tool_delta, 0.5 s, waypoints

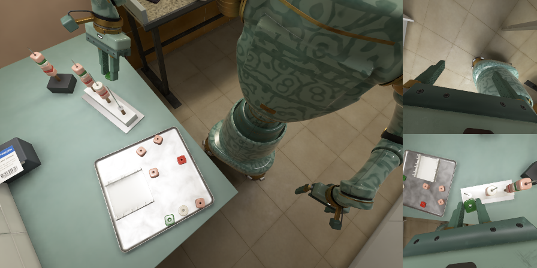R -248 444 389, -24 90 -36, -82 1 57, 27. L 458 740 63, 0 100 0, -84 0 54, 110. Base. Camera 1413, 4 91 41, 100 -5 0

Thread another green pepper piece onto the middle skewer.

R510516492497500505495 L500500500
